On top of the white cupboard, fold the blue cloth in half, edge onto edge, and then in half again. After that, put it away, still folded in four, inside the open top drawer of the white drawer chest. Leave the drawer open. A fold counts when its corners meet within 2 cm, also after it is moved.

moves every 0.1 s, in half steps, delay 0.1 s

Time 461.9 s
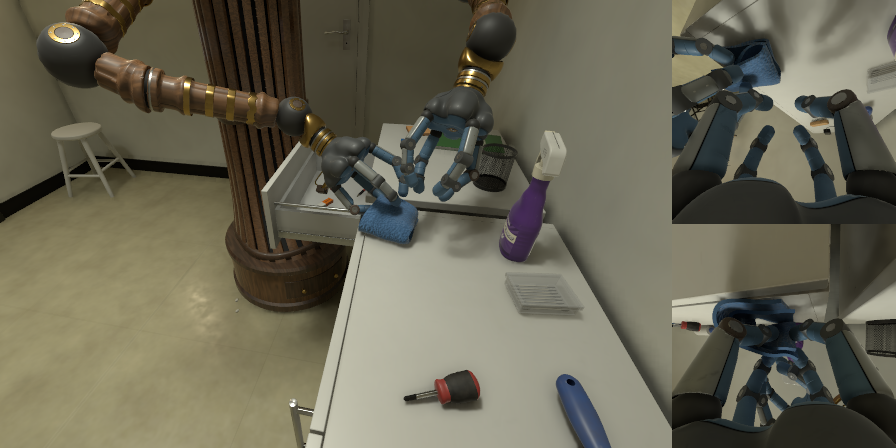C536 R530592396575550456566439544029t500477676i522500675m500526675r478500675e379525420 L544575382462578451590545502050t500535679i535500679m500465679r465500679e590495517

Rt500498501i502500502m500503502r497500502
Rt500497502i504500503m500504503r496500503
Ri504500502m500504502r496500502
Ri503500502m500503502r497500502
Rt500499501i502500501m500503501
Ri502500501r498500501
hold
Rm500501501
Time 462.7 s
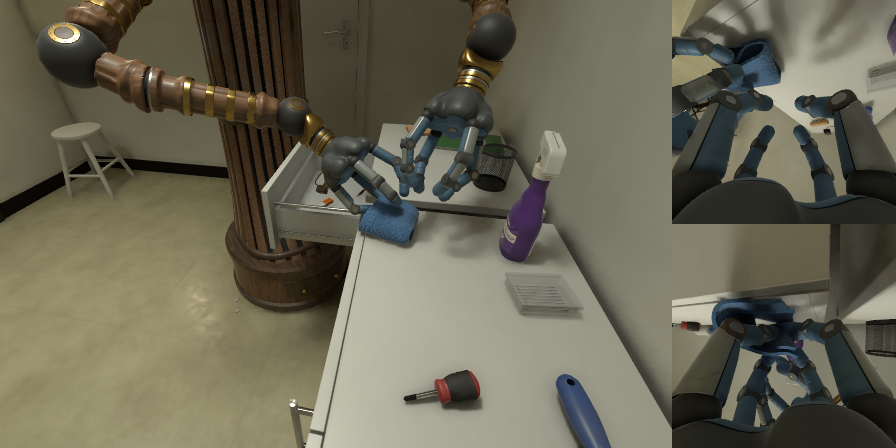C536 R530592396575550456566439544035t500475678i525500678m500530678r474500678e379525420 L544575382462578451590545502050t500535679i535500679m500465679r465500679e590495517

R501498508 L502492501
R503500515 L503486502
R507500523 L503482502
R509500530 L504480501e498488496
R511500531 L506478502
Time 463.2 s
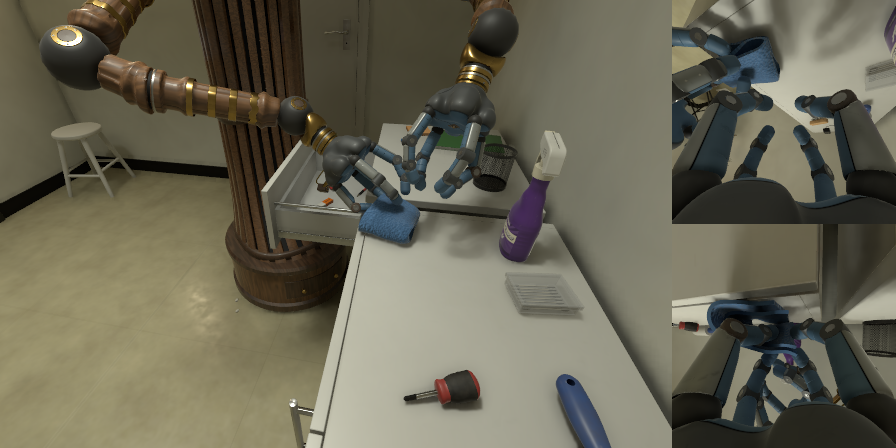C536 R531592399575550456566439544036t500475678i526500678m500531679r474500678e379526420 L544572382462578451590545502050t500535679i535500679m500465679r465500679e590494517

R511502531e520508500 L506478502
R511502534 L504482501
R511502534 L504482501
R510502533 L503484502
